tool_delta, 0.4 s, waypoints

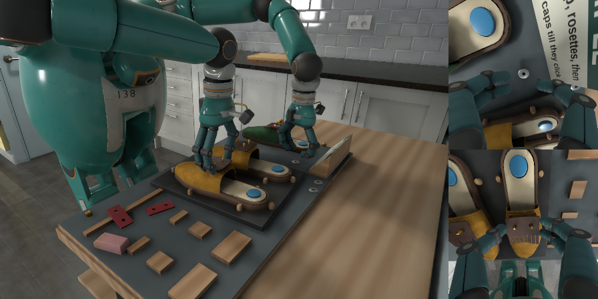R -14 290 559, -1 100 1, -59 0 -81, 54, tips 0 -36 146, 12 35 147, -12 35 146. L 200 351 714, -1 100 -1, 48 0 -88, 37, tips 0 28 130, 12 -26 130, -12 -26 130. Base. Camera 1192, 0 43 90, 100 0 0

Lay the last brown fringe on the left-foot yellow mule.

R500500500500500500503t500497500i500504500m500503501 L500500500500500500501t500500500i500500500m500501500 B500500500
